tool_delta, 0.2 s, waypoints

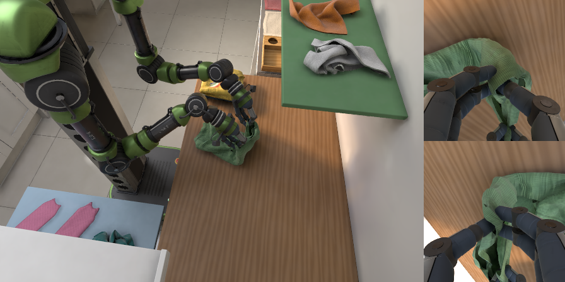R 100 829 483, 42 90 -10, -79 42 44, 0, tips 0 -6 142, 12 9 145, -12 9 145. L 149 828 585, 32 90 -30, 63 -44 -65, 0, tips 0 6 145, 12 -6 145, -12 -5 147. Base. Camera 1766, 0 86 51, 100 0 0

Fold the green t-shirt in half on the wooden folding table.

R501559487505500499500t500504498i500495498m500496498 L482445487498500500500t500476485i500515492m500521489 B500500500
